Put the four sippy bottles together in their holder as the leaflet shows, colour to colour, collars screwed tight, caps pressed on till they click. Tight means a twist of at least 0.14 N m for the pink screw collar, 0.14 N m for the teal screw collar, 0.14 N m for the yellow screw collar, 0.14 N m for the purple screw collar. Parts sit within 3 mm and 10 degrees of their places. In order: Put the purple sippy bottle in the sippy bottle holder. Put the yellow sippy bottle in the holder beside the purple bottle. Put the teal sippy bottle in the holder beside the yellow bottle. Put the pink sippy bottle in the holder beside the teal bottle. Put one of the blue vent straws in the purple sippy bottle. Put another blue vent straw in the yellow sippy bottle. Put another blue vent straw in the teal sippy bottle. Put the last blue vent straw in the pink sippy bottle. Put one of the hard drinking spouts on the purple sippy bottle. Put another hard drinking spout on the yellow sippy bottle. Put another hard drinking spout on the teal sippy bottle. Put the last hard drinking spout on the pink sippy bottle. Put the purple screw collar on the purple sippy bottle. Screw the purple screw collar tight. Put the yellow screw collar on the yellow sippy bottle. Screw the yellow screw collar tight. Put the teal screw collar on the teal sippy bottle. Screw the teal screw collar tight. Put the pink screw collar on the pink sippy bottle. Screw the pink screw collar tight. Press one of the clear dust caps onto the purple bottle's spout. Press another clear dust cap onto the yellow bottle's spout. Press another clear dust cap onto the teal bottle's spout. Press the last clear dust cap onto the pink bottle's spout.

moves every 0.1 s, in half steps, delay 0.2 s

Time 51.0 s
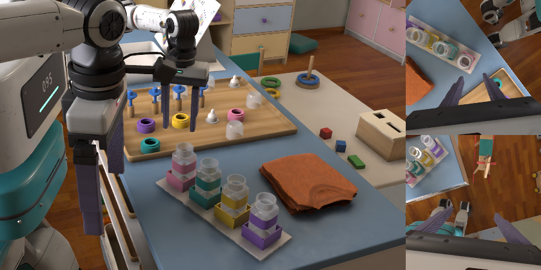C531 R473610387500600500494500400128e422540332 L494653516500600495401500513058e448600577

L469506598492470501500
L469504598493470499500
L471504600493468499500
L471504600493468499500
L471504600491470498500
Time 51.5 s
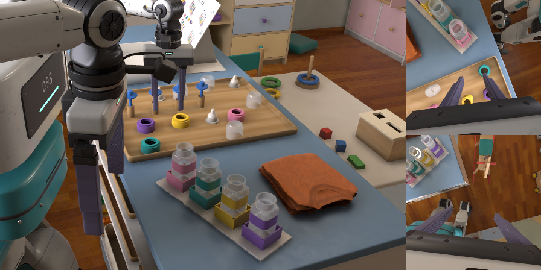C531 R473610387500600500494500400128e422540332 L485654543502599487401500484058e416591583

L471504600493470496500e435482485
L471506600493470496500e445490486
L471506600493468496500e455494487
L472504598493468496500
L473504597496470496500
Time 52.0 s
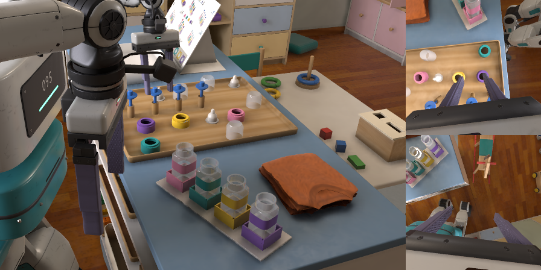C531 R473610387500600500494500400128e422540332 L476655573511597479411500453058e393584579

L476504588496474496500
L480502571497478497500
L488502540499488499500
hold
hold
